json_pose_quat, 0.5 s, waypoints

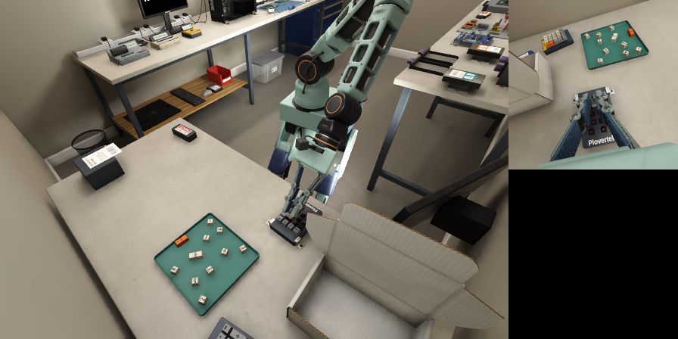R 507 188 78, 65 -10 -75, -14 -99 1, 13. Base. Camera 888 382 642, -55 -45 -70, -58 81 -7
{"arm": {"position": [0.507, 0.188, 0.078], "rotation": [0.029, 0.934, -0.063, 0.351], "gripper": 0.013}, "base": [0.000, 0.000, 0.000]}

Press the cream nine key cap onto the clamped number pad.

{"arm": {"position": [0.507, 0.186, 0.071], "rotation": [0.027, 0.935, -0.063, 0.347], "gripper": 0.007}}
